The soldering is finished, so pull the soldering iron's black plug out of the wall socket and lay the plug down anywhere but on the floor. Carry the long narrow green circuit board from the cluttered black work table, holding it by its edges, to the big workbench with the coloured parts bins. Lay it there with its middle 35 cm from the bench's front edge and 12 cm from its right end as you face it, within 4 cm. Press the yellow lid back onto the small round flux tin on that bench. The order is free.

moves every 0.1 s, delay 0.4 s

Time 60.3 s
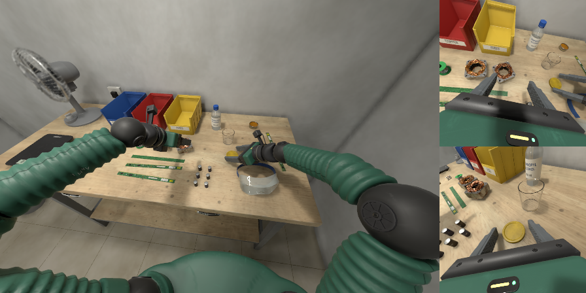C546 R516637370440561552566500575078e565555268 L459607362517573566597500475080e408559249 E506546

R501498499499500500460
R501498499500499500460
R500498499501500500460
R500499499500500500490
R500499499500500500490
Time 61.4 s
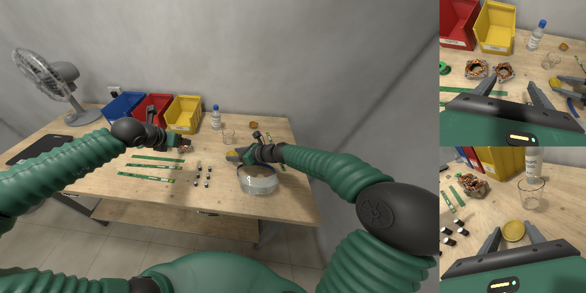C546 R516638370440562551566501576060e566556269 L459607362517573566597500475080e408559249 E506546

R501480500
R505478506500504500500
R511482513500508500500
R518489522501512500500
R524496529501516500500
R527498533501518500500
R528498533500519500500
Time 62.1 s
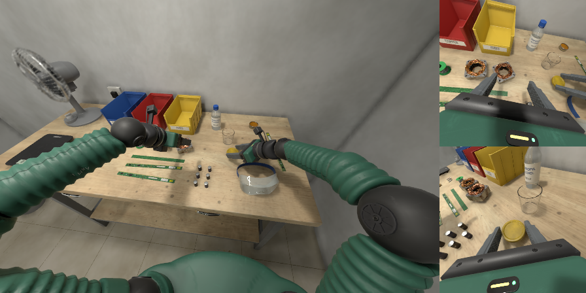C546 R517633371441562553567501574060e564554266 L459607362517573566597500475080e408559249 E506546

R528498533500520500500
R529499533501520499500
R529499533501520499500
R529499532501519500500
R526498529501517500500
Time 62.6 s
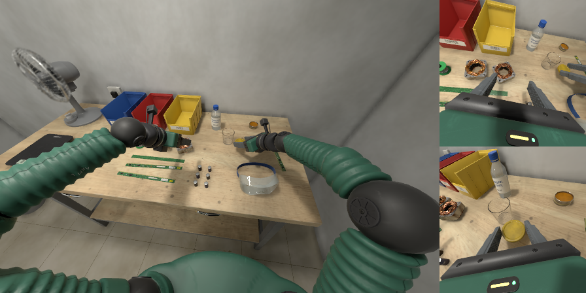C546 R528630386458562567585501553060e562555270 L459607362517573566597500475080e408559249 E506546

R523498525500515499500
R517498518500512499500
R511498511501508499500
R506498505501504500500
hold
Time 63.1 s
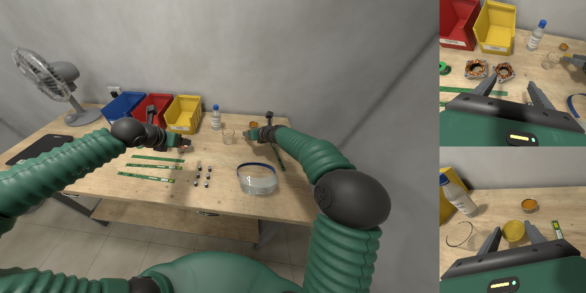C546 R543630404482561577598501522060e554560278 L459607362517573566597500475080e408559249 E506546

hold
hold
hold
hold
hold
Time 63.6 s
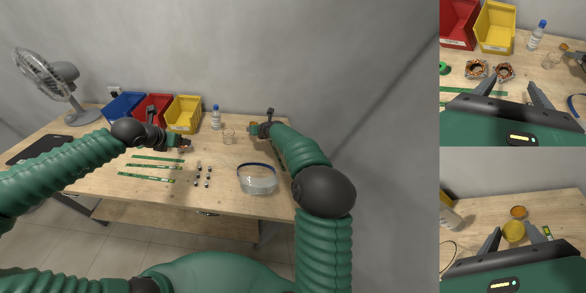C546 R548630410492561579600500510060e548563282 L459607362517573566597500475080e408559249 E506546

R503499509
R505499519
R507500528
R507499532
R508499532
R507499527
R505502517
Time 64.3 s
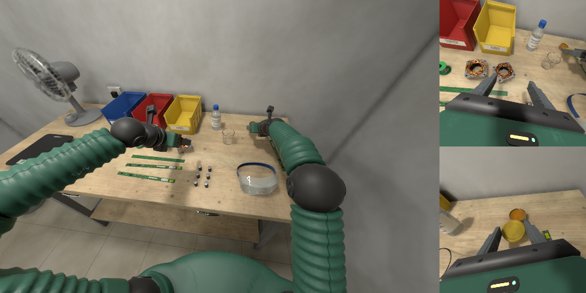C546 R549630415492562578600500510060e547566285 L459607362517573566597500475080e408559249 E506546

R503505508
hold
R500500499
hold
hold
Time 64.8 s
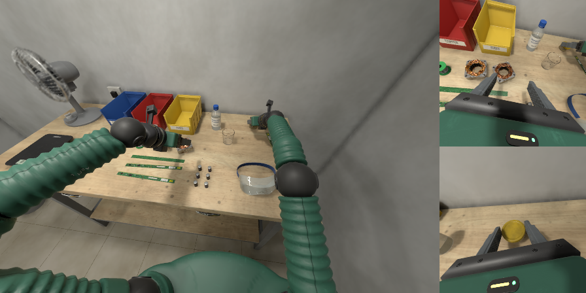C546 R552632428492562578600500510060e548580297 L459608362517573566597500475080e408559249 E506546

R501500499
R501501499
R501503499
R501503499
R501504499
R501505498
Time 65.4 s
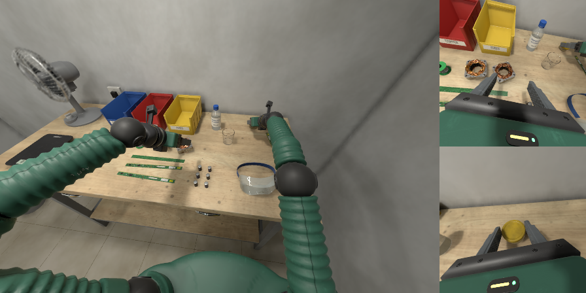C546 R552633429492561579600500510060e548581298 L459607362517573566597500475080e408559249 E506546

R500507498
R500509499
R500511499
R501513499498500500500
R501515499
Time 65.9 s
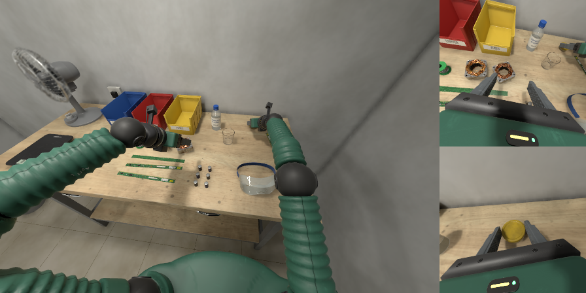C546 R552634429492561579600500510060e548582299 L459607362517573566597500475080e408559249 E506546

R500517499
R500520499
R500522499
R500524499
R500526499
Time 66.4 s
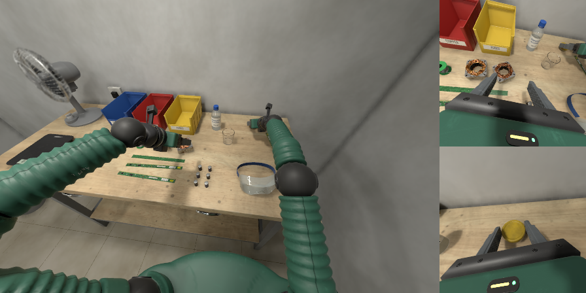C546 R553635430492559580600500509060e549582299 L459607363517573566597500475080e409559250 E506546

R500529499
R500531499
R500533499
R502503504499500500500
hold
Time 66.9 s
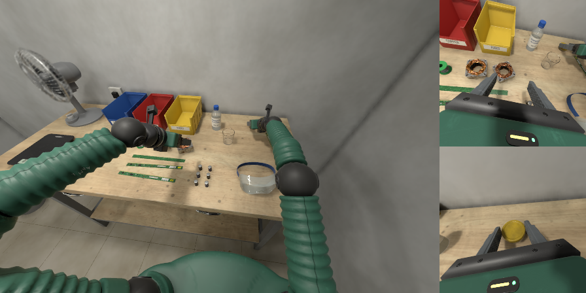C546 R553635431493557582600500509060e549582300 L459607363517573567597500475080e409559251 E506546

hold
L501498499
hold
hold
R501502499
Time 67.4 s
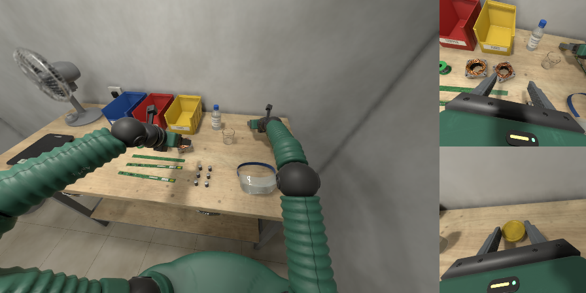C546 R553634431493557582600499509060e549581298 L459607362517573566597500475080e409559250 E506546

R501500499
R501498499
R501497499
R501496499
hold
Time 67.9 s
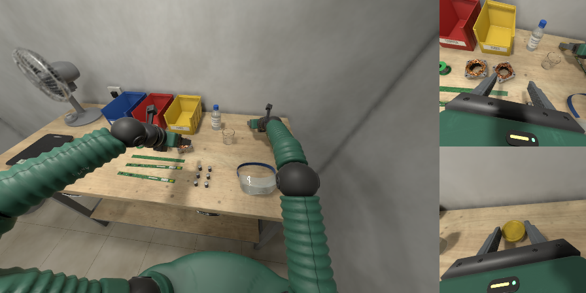C546 R553635431493557582600499509060e549581298 L459607362517573566597500475080e408559249 E506546

hold
hold
R500502498
R500504498500500501525
R501503499
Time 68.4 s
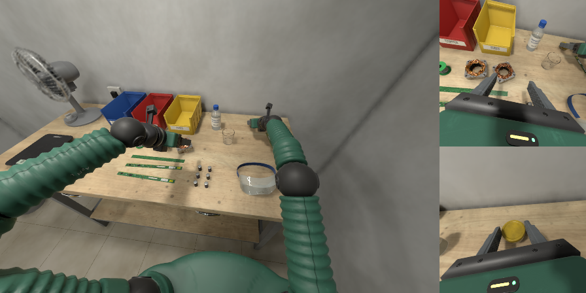C546 R553634430493557582600499509060e549581298 L459607362517573566597500475080e408559249 E506546

R501502499500500500500
hold
hold
hold
R501496499
R501488498
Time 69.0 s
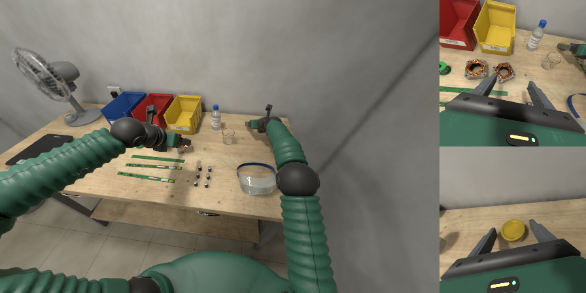C546 R553636430493557582600500509085e549581298 L459608362517573566597500475080e408559249 E506546

R501477495
R502469491
R502465486
R503463477
R503463469
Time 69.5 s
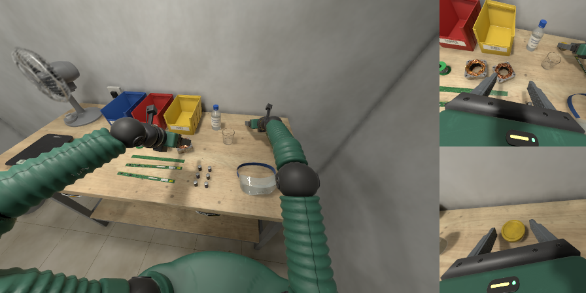C546 R553634430493557582600500509085e549581297 L459608362517573566597500475080e408559249 E506546

R504464466
R504468468
R503476476
R502484484
R502492492
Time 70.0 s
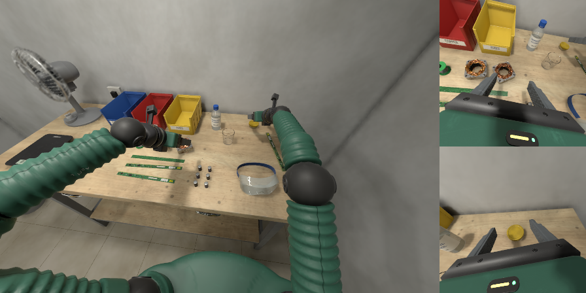C546 R553619423493557582600499509085e548569288 L459608362517573566597500475080e408559249 E506546

hold
hold
hold
R501498498
hold
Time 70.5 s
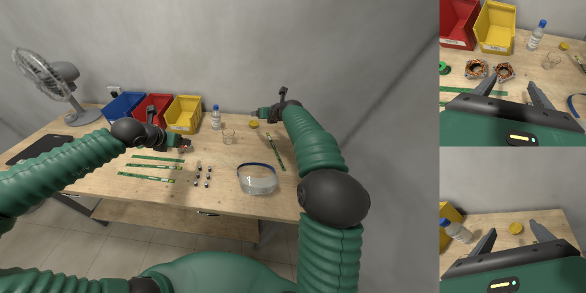C546 R554606410493557582600500509085e547560278 L459608362517573566597500475080e408559249 E506546

hold
hold
hold
hold
hold
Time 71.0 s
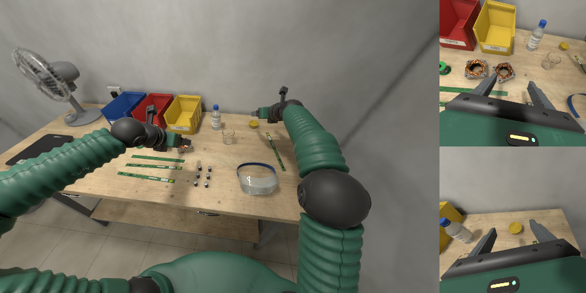C546 R555606410493557582600500509085e547559277 L459608362517573566597500475080e408559249 E506546

hold
hold
hold
hold
hold
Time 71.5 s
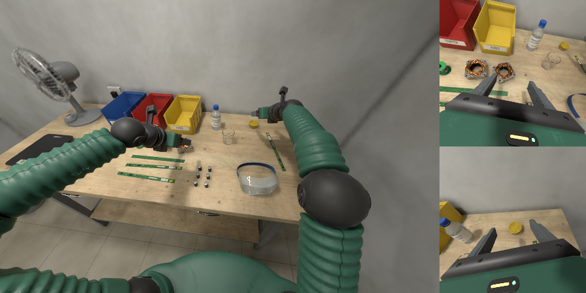C546 R555606410493557582600500509085e547559277 L459608362517573566597500475080e408559249 E506546

hold
hold
hold
hold
hold
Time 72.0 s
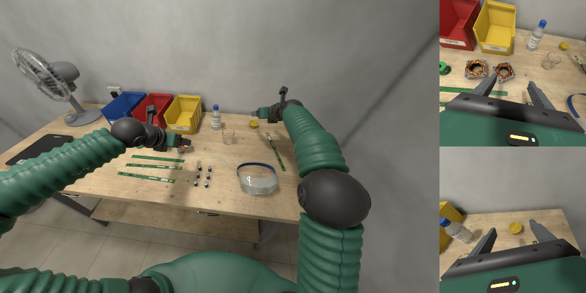C546 R555606410493557582600500509085e547559277 L459608362517573566597500475080e408559249 E506546

done
